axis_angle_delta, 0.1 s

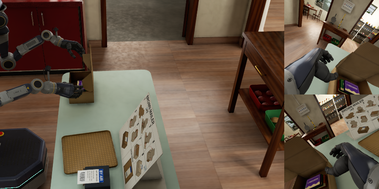R 530 -167 907, 46 76 -46, 86 -51 0, 46, tips 15 16 125, 21 77 126, 4 78 125, -12 78 122, -28 80 109. L 533 170 907, 44 -76 -48, -86 -51 1, 46, tips 15 -16 125, 21 -76 125, 4 -78 125, -12 -78 122, -28 -80 109. Base. Camera 670 -1763 2054, 11 79 -60, 99 -12 4

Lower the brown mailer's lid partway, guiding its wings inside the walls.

right position: 1.7 -1.4 0.2; rotation: -0.02 0.03 1.00 12.8; gripper: 4.6; thumb: 0.0 0.0 0.0; index: 0.0 0.1 0.0; ring: 0.0 0.0 0.0; little: 0.0 -0.1 0.0
left position: 1.7 1.1 0.3; rotation: 0.02 -0.03 -1.00 12.8; gripper: 4.6; thumb: 0.0 0.0 0.0; index: 0.0 -0.1 0.0; middle: 0.0 -0.1 0.0; ring: 0.0 -0.1 0.0; little: 0.0 0.0 0.0
base: 0.0 0.0 0.0
